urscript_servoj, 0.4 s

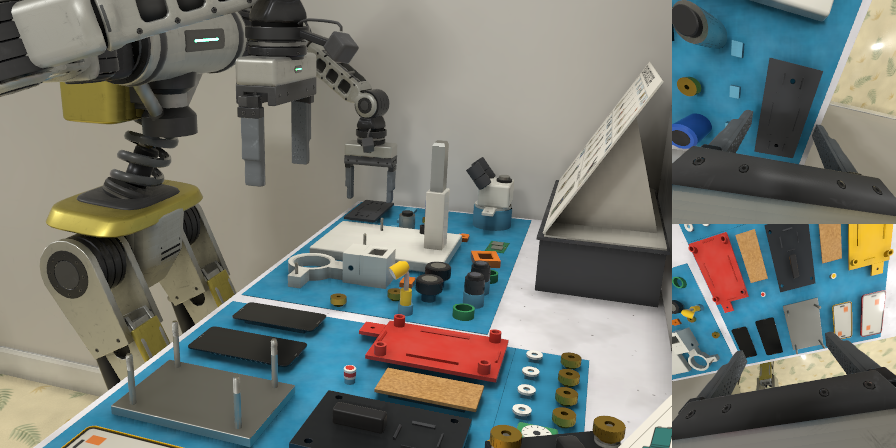R joints 94 68 -77 114 -81 105 -132, 380 -300 1037, 0 0 -100, 0 -100 0, 110. L joints 75 104 -110 113 79 -57 -78, 236 486 793, 0 0 -100, -100 0 0, 84. Torso joints 402. Base. Camera 723 -1021 1211, -34 89 -30, 93 36 1
servoj([1.6430, 1.1900, -1.3415, 1.9960, -1.4201, 1.8285, -2.3124]) # right
rq_move(0) # right
servoj([1.3160, 1.8106, -1.9258, 1.9697, 1.3707, -0.9959, -1.3581]) # left
rq_move(60) # left
set_torso([0.402])
set_base([0.000, 0.000, 0.0000])

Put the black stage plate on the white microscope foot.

servoj([1.2889, 1.7653, -1.9657, 1.9265, 1.3587, -0.9272, -1.3435]) # left
set_base([0.000, 0.000, 0.0001])
